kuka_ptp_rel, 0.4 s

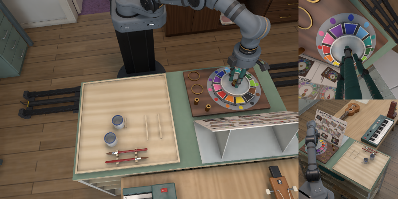R joints -54 14 57 48 -24 82 119, 548 468 71, 7 6 -100, -97 21 -6, 35. Torso joints 688. Base. Camera 1062 65 880, -50 -1 -87, 9 99 -7

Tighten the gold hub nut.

PTP_REL {A1 6.74, A2 -9.03, A3 -0.95, A4 1.92, A5 -0.09, A6 -1.33, A7 -46.00}
